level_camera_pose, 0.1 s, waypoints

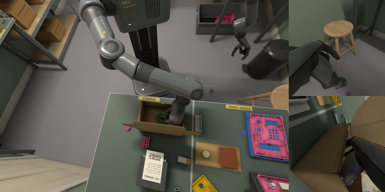R 28 700 139, -55 84 -1, -10 -8 -99, 50, tips 15 2 123, 28 94 125, 6 45 64, -14 43 56. L 595 941 659, -24 88 -40, -90 -5 43, 36, tips 16 -11 124, 27 -82 125, 6 -44 75, -13 -40 67. Base. Camera 1523, -12 92 36, 99 13 0
R507675285445584499490492401050t500500500i500500500m500500500r500500500 L649735415476588460410495543036t500500500i500500500m500500500r500500500 B500500500

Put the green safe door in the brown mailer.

R507675285445583498491492401057t500494500i500504500m500500502r500499502 L649735415475588460410495543036i500499500
